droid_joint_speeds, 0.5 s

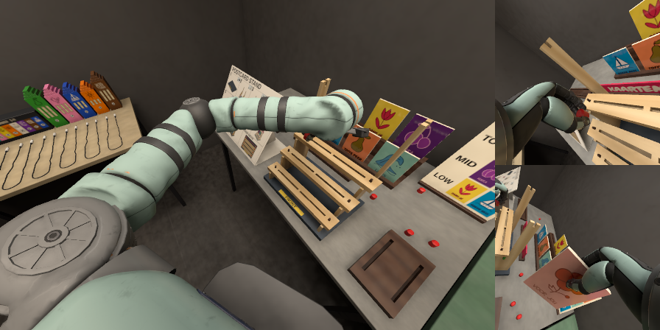R joints 90 108 -54 117 122 -74 45, 450 -330 421, 16 5 -99, 95 25 17, 3, tips 13 31 105, 21 46 106, 6 47 106. L joints 84 36 -62 103 91 -141 151, 549 75 235, 18 8 -98, -88 -43 -19, 10, tips 13 -26 104, 20 -49 105, 5 -50 105. Torso joints 251. Base. Head 28 44. Camera 125 37 573, 55 34 -77, 47 -88 -6

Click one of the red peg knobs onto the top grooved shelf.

[0.00, 0.00, 0.00, 0.01, 0.00, 0.00, 0.00, 1.00, 0.000, 0.000, 0.000, 0.000, 0.000, 0.000, 0.000, 0.000, 0.000, 0.02, -0.21, -0.06, -0.60, -0.34, 0.10, 0.03, 1.00, 0.000, 0.000, 0.000, 0.000, 0.000, 0.000, 0.000, 0.000, 0.000, 0.001, 0.000, 0.000, 0.000, 0.00, 0.00]
